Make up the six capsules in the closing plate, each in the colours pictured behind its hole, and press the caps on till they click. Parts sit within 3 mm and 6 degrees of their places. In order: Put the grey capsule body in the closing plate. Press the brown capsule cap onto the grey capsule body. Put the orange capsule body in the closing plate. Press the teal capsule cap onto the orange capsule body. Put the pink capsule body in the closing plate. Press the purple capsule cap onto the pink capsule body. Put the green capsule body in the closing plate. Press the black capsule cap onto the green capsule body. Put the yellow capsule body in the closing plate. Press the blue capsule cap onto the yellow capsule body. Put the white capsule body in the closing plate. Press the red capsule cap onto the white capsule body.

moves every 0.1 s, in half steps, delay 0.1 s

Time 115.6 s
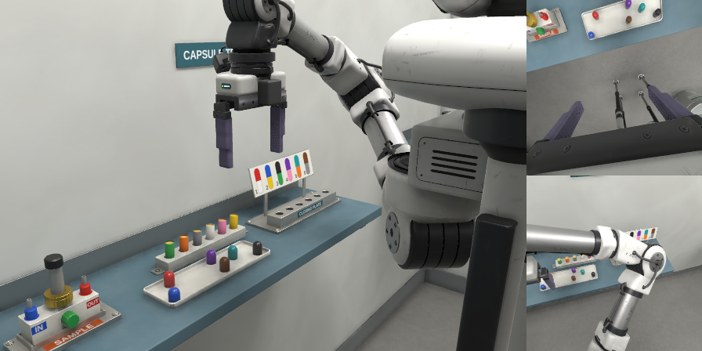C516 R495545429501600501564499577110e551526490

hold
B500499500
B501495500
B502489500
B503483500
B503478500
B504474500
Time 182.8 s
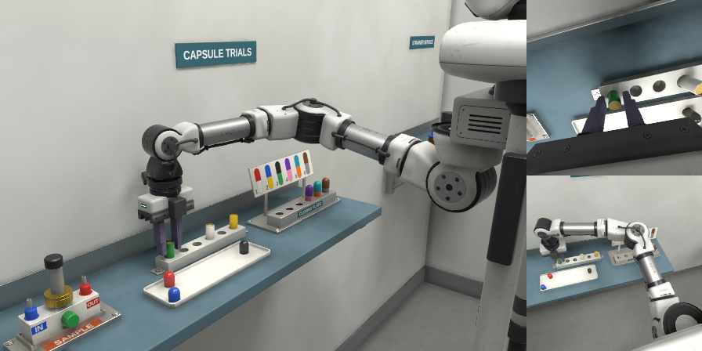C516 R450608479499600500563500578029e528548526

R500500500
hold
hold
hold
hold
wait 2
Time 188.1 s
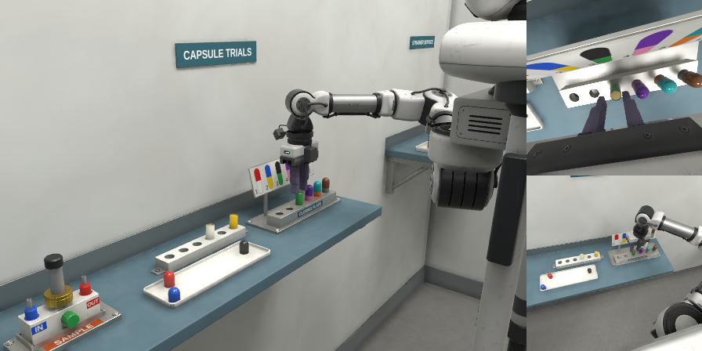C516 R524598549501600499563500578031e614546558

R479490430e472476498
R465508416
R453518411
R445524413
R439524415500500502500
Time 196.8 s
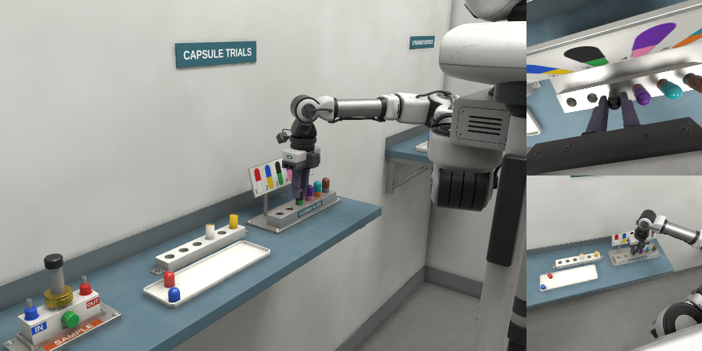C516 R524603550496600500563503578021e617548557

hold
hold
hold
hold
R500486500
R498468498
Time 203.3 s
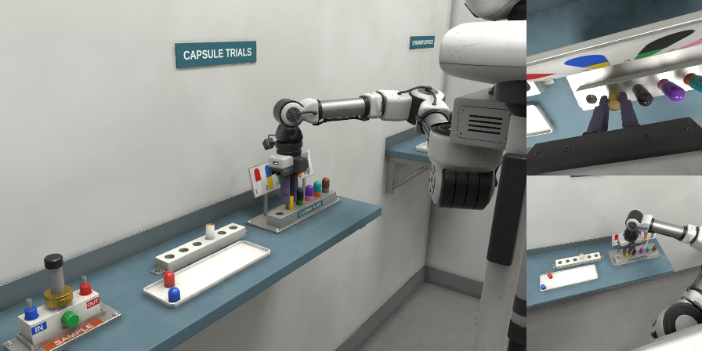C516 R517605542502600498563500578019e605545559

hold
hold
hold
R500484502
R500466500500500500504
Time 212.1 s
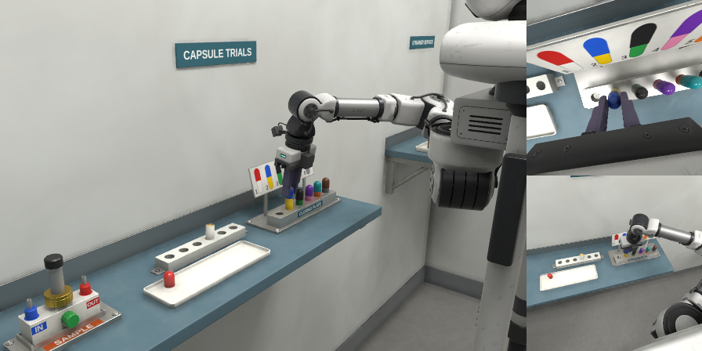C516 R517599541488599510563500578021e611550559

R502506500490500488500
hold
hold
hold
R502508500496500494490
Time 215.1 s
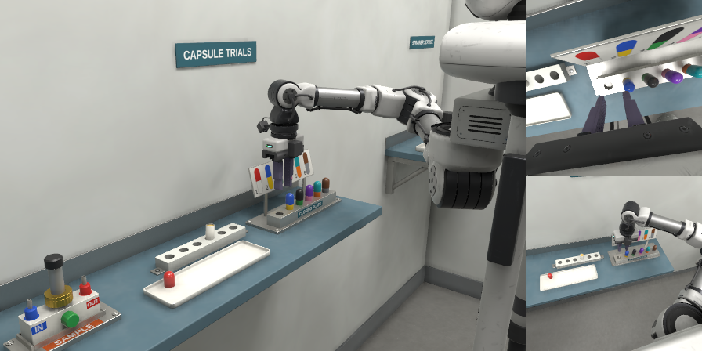C516 R511592534500600500563500578029e600545559

R421518439
R421520439
R419520441
R417520443
R417518443
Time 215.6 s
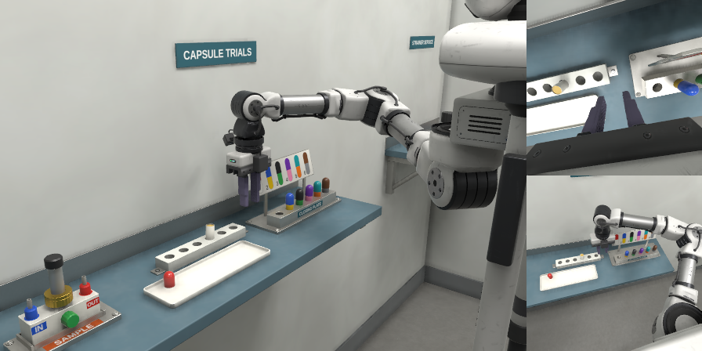C516 R490597517500600501563499578029e574545556

R421516445
R431512451
R444510461
R462504472
R476502482
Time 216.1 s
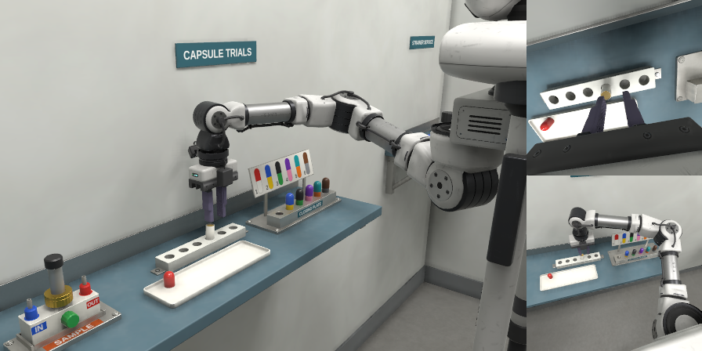C516 R471601504500600501563500578029e552546547

hold
hold
R500500500
R500500500
R500502500
R500508500
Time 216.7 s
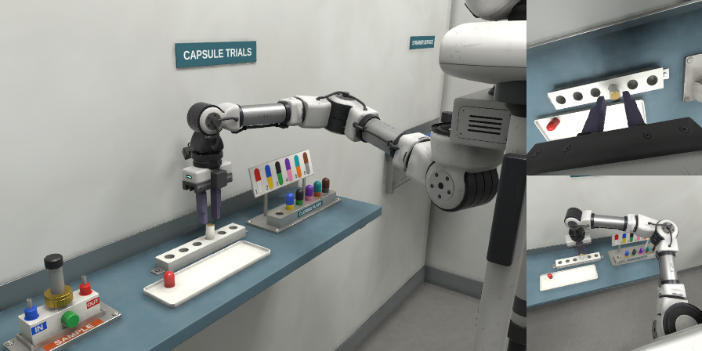C516 R469601502500600501563500578029e549546545

R500516500
R500526500498500498500
R500532500
R500528500
R500518500
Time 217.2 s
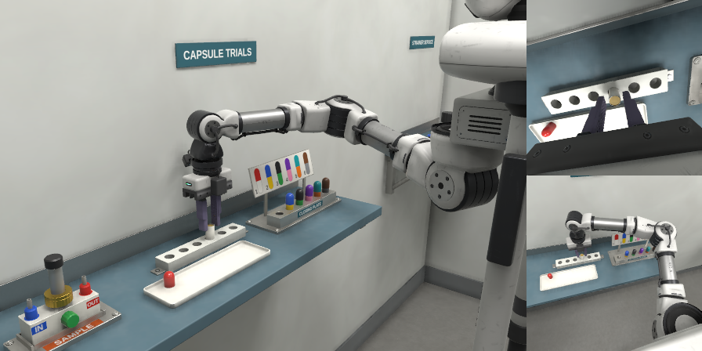C516 R469606503500600500563500578029e549549546

hold
R500502500
R500500500500500500487
hold
R500500500
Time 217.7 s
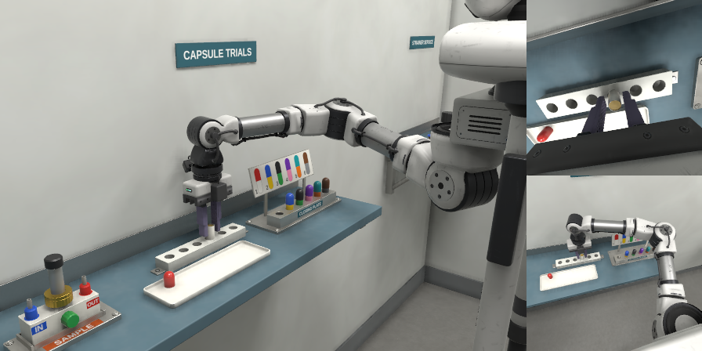C516 R469608503501600500563500578029e549550546

hold
hold
hold
R500488500500500500497
R502472500
R506454502
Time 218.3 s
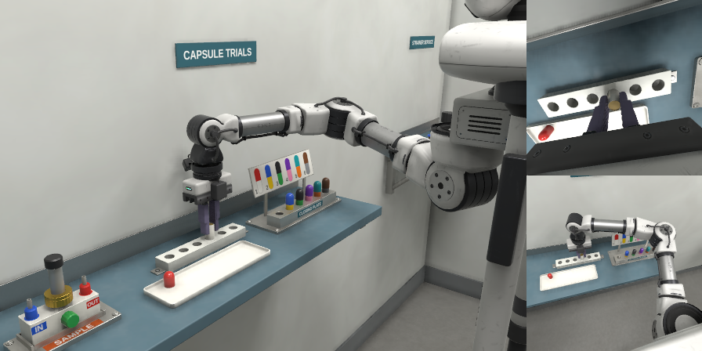C516 R469607502500600500563500578019e549550546

R516444506
R536450516
R556466529
R571482543
R579494553
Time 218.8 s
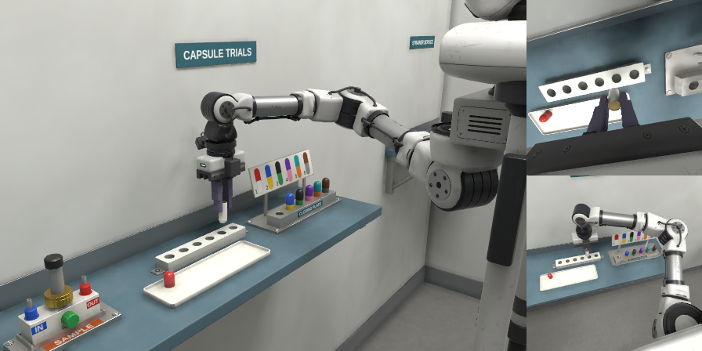C516 R479595507500600500563500578019e557544549

R579502559
R577504561
R575506563
R573506563
R563504555
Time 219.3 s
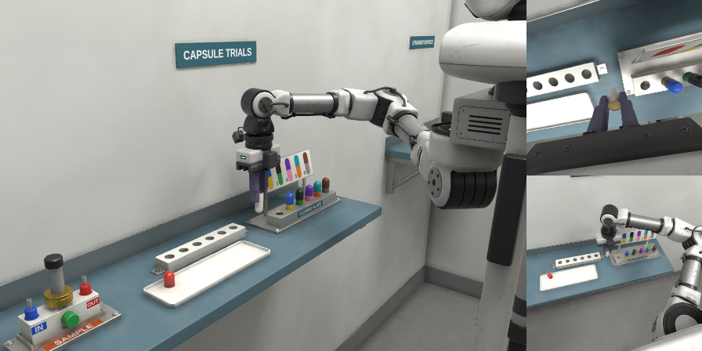C516 R500596524501600499563500578019e581545558

R551502543
R534500528
R522500516
R510500508
hold
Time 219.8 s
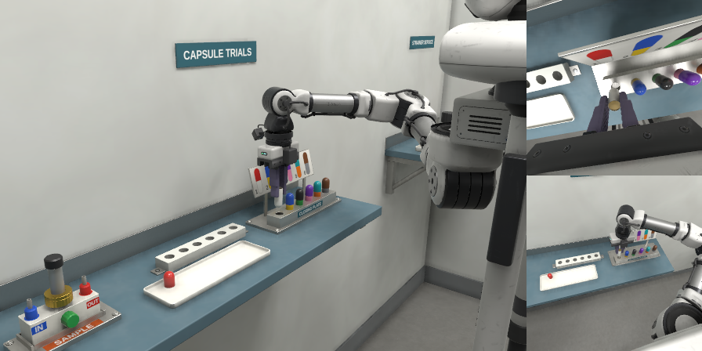C516 R510596533501600499563500578019e596547560

hold
R500500500
R500502500
R500512500498500498500
R502522500496500496500
R502532500e498510502
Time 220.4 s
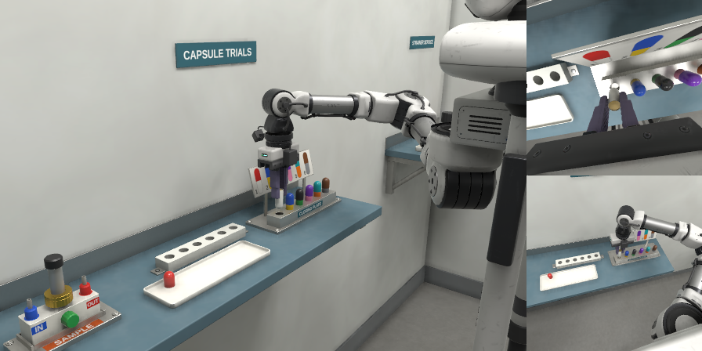C516 R510598533502600498563500578019e596548560

R500536500e498510502
R500530500
R500522500500500500508
R500512498
hold
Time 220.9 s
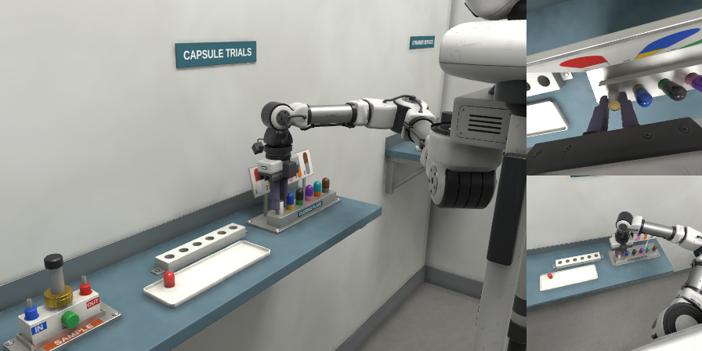C516 R510605533503600498563500578019e596551561

hold
hold
hold
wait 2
R500484502
R498468500500500500504
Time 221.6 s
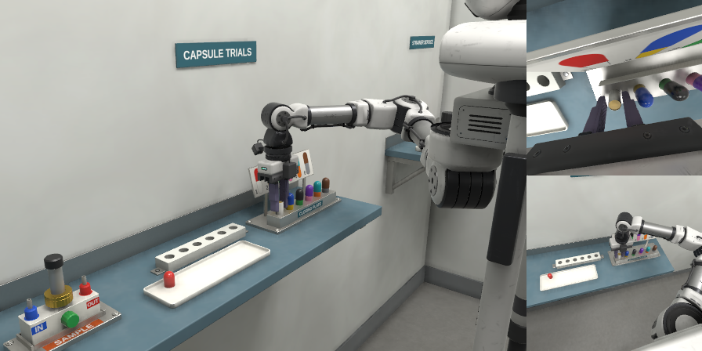C516 R510606533503600498563500578027e596551561

R496456492
R490452478
R475466452
R459488430
R445504417
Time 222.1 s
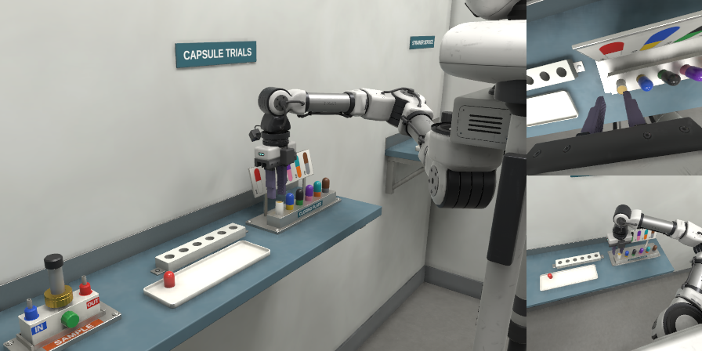C516 R508595527503600498563500578031e591546559

R437512415
R435516413500500502500
R435516415
R433516417
R433518417500500502500
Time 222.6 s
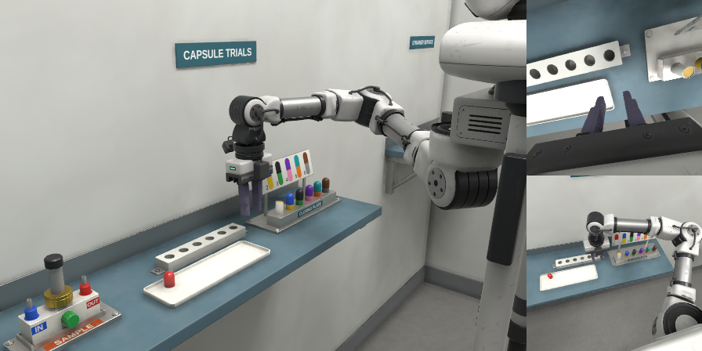C516 R491598504502600498563500578031e567544554

R433518417
R431516417
R431516417502500502500
R431514419
R431514419
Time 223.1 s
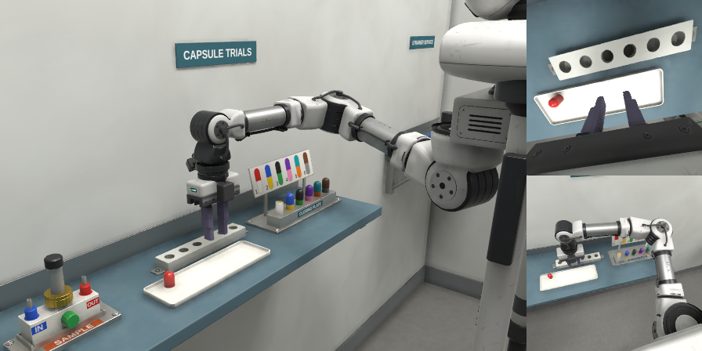C516 R473603481502600499563500577031e542545540

R433514421
R439510429500500502500
R449508441
R465506458
R480502474
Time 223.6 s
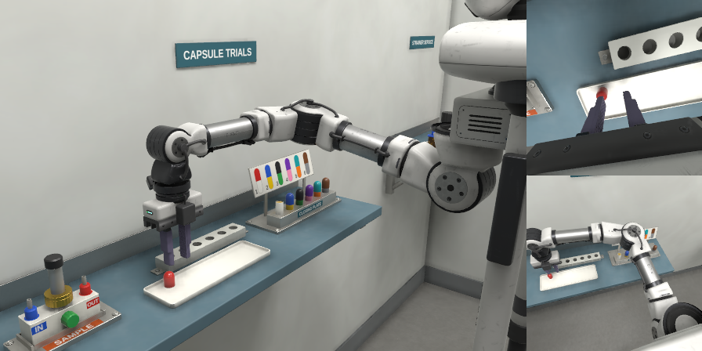C516 R456606461501600500563500577031e524548521

R492500488
R498500498
hold
hold
R500508500
R500518498
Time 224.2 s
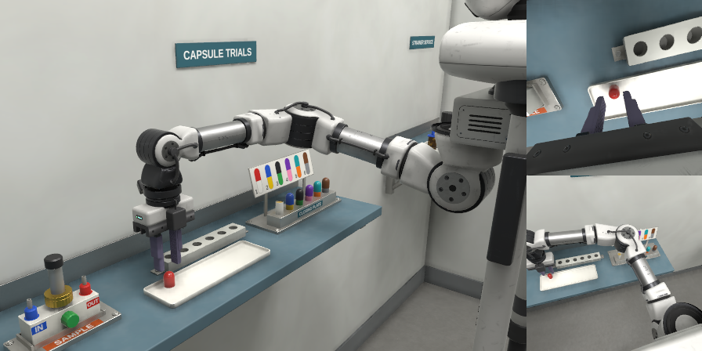C516 R453606458500600499563500577031e522549518

R500530500502500502500
R500534500
R500528500
R500518500
hold
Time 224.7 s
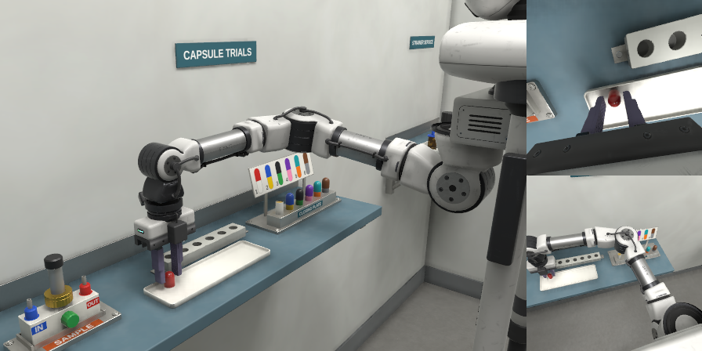C516 R453613458499600500563500577031e521552518

R500502500
R500500500500500500487
hold
hold
hold
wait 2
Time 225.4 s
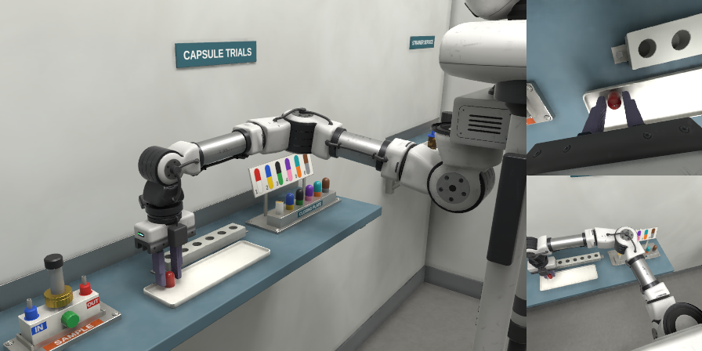C516 R453614458499600500563500577022e521552518

R500502500
hold
R500502500500500500496
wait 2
R500488500
R502474502
R518466518
R536466538
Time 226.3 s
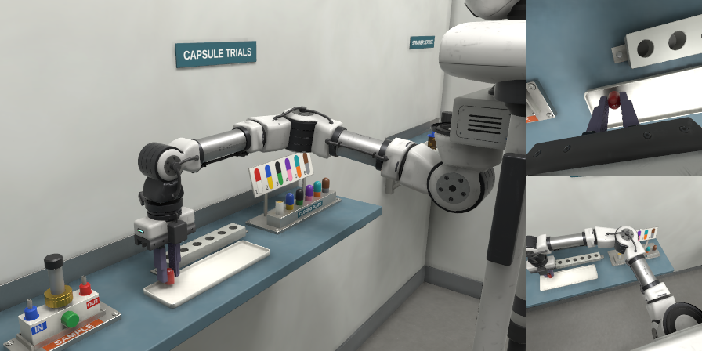C516 R454611458499600500563500577020e521551518

R551468557502500502500
R563474569502500504500
R567476573504500504500
R567478575504500504500
R565480577506500506500
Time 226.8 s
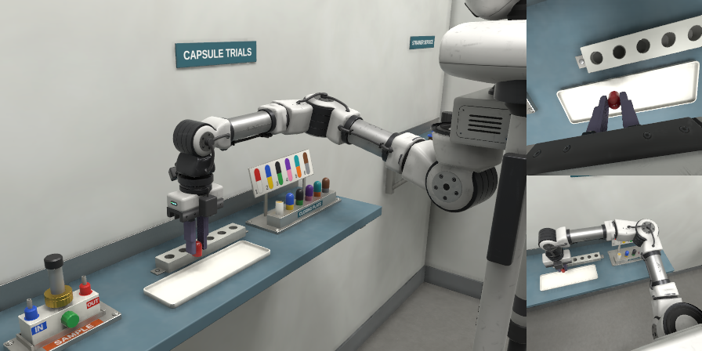C516 R468604473496600502563501578020e536545534

R565482579506500506500
R563482579506500506500
R561484581506500506500e595480543
R561484581506500506500
R561482583506500506500
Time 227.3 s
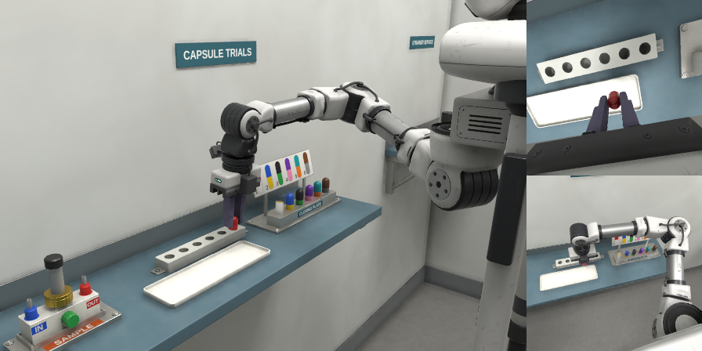C516 R485599495490599507563500578020e560540549

R559484585506500506500
R557486583506500506500
R557488583506500506500
R555490583506500504500
R549492573504500504500
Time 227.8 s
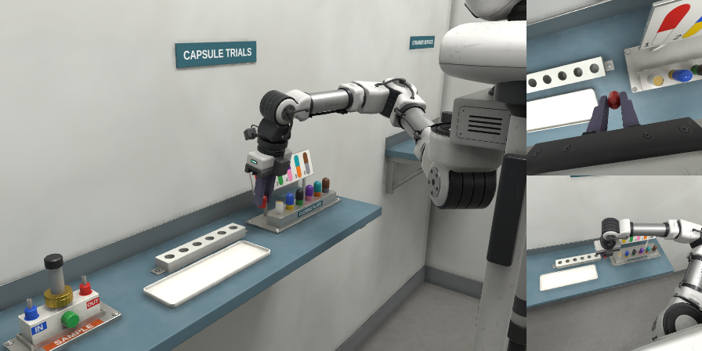C516 R501595518484598512563500578020e589539557

R543496559504500504500
R530498540
R518498524
R508500512502500500500
hold
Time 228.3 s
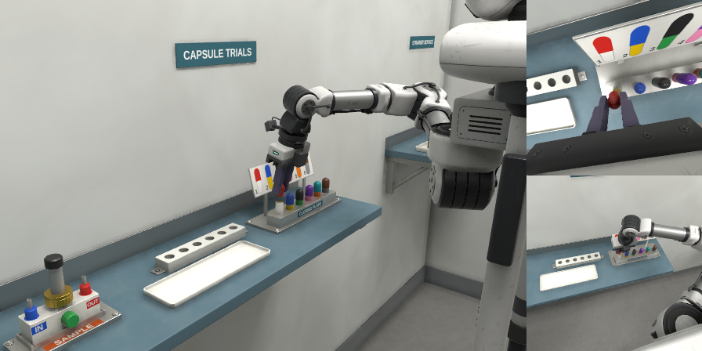C516 R511594532481597515562500578020e606542558

hold
hold
R500510498
R500518498500502500500
R500520498
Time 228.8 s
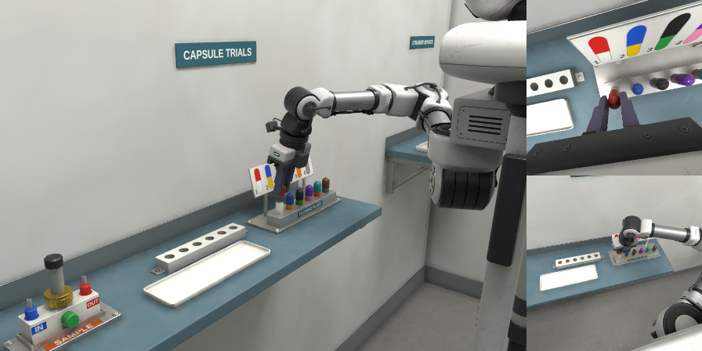C516 R511595532481597516563500578020e606542558

R498516500
R498512500
R498508500
R498504502
R496500506
